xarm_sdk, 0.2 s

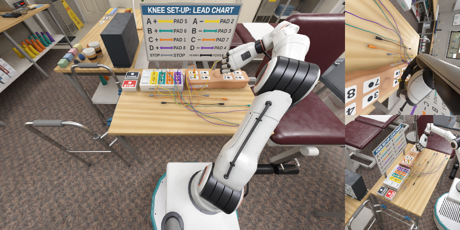R 709 -167 163, 68 25 -69, -54 81 -23, 0, tips 25 54 154, 26 79 156, 9 64 89, -15 61 80, -31 59 73. Base. Head 0 54. Camera 14 155 625, 58 0 -81, 0 -100 0
arm.set_servo_cartesian([709.4, -167.5, 162.7, -161.5, 43.3, -133.4])
arm.set_gripper_position(0)
arm.move_thumb(24.6, 53.8, 154.0)
arm.move_index(26.0, 78.9, 156.3)
arm.move_middle(9.1, 63.8, 89.3)
arm.move_ring(-14.7, 60.5, 79.7)
arm.move_little(-31.3, 59.4, 72.6)
base.move(0.0, 0.0, 0.0)
head.move(0.1, 54.5)

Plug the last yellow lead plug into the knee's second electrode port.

arm.set_servo_cartesian([723.8, -146.4, 163.9, -162.9, 51.7, -138.7])
arm.move_thumb(27.5, 72.8, 143.9)
arm.move_index(29.9, 61.0, 145.6)
arm.move_middle(9.1, 63.6, 89.4)
arm.move_ring(-14.7, 60.4, 79.4)
arm.move_little(-30.6, 58.7, 73.5)
